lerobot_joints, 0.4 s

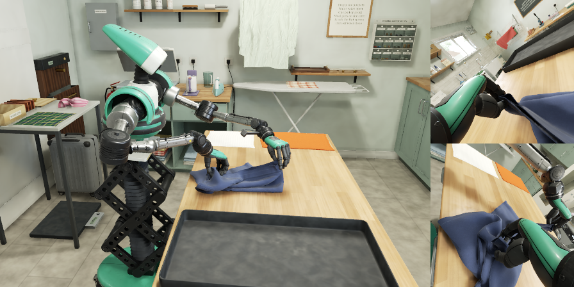R joints 36 85 -46 134 77 -44 -1, 375 -191 205, 3 2 -100, 65 76 4, 24, tips 15 29 124, 21 69 125, 4 67 125, -12 63 121, -28 65 109. L joints 70 -1 -60 49 74 -34 -25, 650 -173 239, 25 -36 -90, -50 75 -44, 0, tips 17 -45 122, 22 -57 127, 4 -53 126, -13 -47 122, -28 -49 109. Torso joints 285. Base. Camera 490 -1561 879, -8 93 -37, 100 8 0
{"right_j1.pos": 36.2, "right_j2.pos": 84.7, "right_j3.pos": -45.9, "right_j4.pos": 134.5, "right_j5.pos": 77.0, "right_j6.pos": -43.9, "right_j7.pos": -1.1, "right_grip.pos": 25, "right_thumb_x.pos": 15.1, "right_thumb_y.pos": 28.7, "right_thumb_z.pos": 123.7, "right_index_x.pos": 20.8, "right_index_y.pos": 68.6, "right_index_z.pos": 125.1, "right_middle_x.pos": 4.4, "right_middle_y.pos": 67.2, "right_middle_z.pos": 125.2, "right_ring_x.pos": -12.2, "right_ring_y.pos": 63.3, "right_ring_z.pos": 121.5, "right_little_x.pos": -27.8, "right_little_y.pos": 65.2, "right_little_z.pos": 109.1, "left_j1.pos": 69.8, "left_j2.pos": -1.4, "left_j3.pos": -60.3, "left_j4.pos": 49.3, "left_j5.pos": 73.6, "left_j6.pos": -33.8, "left_j7.pos": -24.8, "left_grip.pos": 0, "left_thumb_x.pos": 16.8, "left_thumb_y.pos": -45.2, "left_thumb_z.pos": 122.0, "left_index_x.pos": 22.0, "left_index_y.pos": -57.3, "left_index_z.pos": 127.2, "left_middle_x.pos": 4.0, "left_middle_y.pos": -53.0, "left_middle_z.pos": 125.8, "left_ring_x.pos": -12.7, "left_ring_y.pos": -47.3, "left_ring_z.pos": 121.7, "left_little_x.pos": -28.0, "left_little_y.pos": -49.3, "left_little_z.pos": 109.5, "t1.pos": 285.1, "forward.pos": 0.0, "left.pos": 0.0, "turn_left.pos": 0.0}

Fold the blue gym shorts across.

{"right_j1.pos": 36.9, "right_j2.pos": 85.4, "right_j3.pos": -45.0, "right_j4.pos": 135.1, "right_j5.pos": 78.5, "right_j6.pos": -44.7, "right_j7.pos": -1.2, "right_grip.pos": 26, "right_thumb_x.pos": 15.1, "right_thumb_y.pos": 28.3, "right_thumb_z.pos": 123.7, "right_index_x.pos": 20.8, "right_index_y.pos": 68.7, "right_index_z.pos": 125.1, "right_middle_x.pos": 4.3, "right_middle_y.pos": 67.7, "right_middle_z.pos": 125.1, "right_ring_x.pos": -12.2, "right_ring_y.pos": 63.8, "right_ring_z.pos": 121.5, "right_little_x.pos": -27.7, "right_little_y.pos": 65.9, "right_little_z.pos": 109.1, "left_j1.pos": 69.8, "left_j2.pos": -1.3, "left_j3.pos": -60.3, "left_j4.pos": 49.3, "left_j5.pos": 73.6, "left_j6.pos": -33.8, "left_j7.pos": -24.7, "left_grip.pos": 0, "left_thumb_x.pos": 18.6, "left_thumb_y.pos": -69.1, "left_thumb_z.pos": 109.6, "left_index_x.pos": 19.4, "left_index_y.pos": -33.8, "left_index_z.pos": 116.9, "left_middle_x.pos": 4.7, "left_middle_y.pos": -44.0, "left_middle_z.pos": 121.2, "left_ring_x.pos": -12.7, "left_ring_y.pos": -47.2, "left_ring_z.pos": 121.7, "left_little_x.pos": -27.9, "left_little_y.pos": -49.3, "left_little_z.pos": 109.5, "t1.pos": 285.1, "forward.pos": 0.0, "left.pos": 0.1, "turn_left.pos": 0.0}
